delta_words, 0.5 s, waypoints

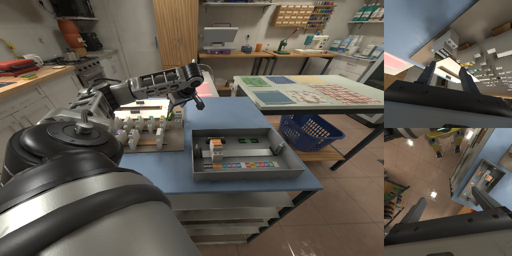R 206 -17 43, 0 100 0, -67 0 74, 110. L -74 302 525, -37 82 44, -76 0 -65, 57. Base. Head 48 39. Camera 426, 0 63 78, 100 0 0

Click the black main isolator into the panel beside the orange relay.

R right 0 L right 2 down 8 away 20 tipnear 12 ccw 34 tipright 20 B500500500 E500499
